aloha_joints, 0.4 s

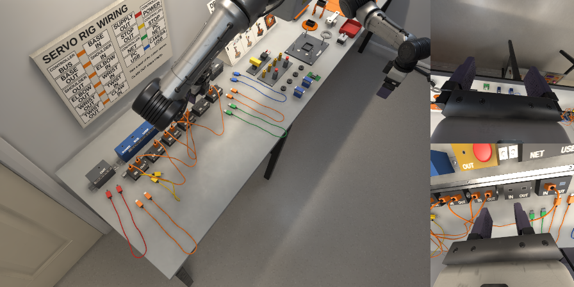R joints -17 60 -103 123 -22 -68 103, -169 -277 917, -15 -3 -99, -5 100 -2, 44. L joints 11 25 -32 104 27 -99 36, 403 197 944, 0 0 -100, 0 -100 0, 94. Torso joints 571. Base. Camera 340 -798 1760, -32 40 -86, 79 62 0
[0.184, 0.431, -0.564, 1.823, 0.467, -1.732, 0.621, 1.00, -0.299, 1.050, -1.806, 2.155, -0.378, -1.194, 1.803, 0.47, 0.571, 0.000, 0.000, 0.000]

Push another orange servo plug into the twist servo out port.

[0.185, 0.431, -0.564, 1.822, 0.468, -1.731, 0.621, 1.00, -0.150, 0.830, -1.747, 2.180, 0.175, -1.373, 1.587, 0.47, 0.571, 0.000, 0.000, 0.000]
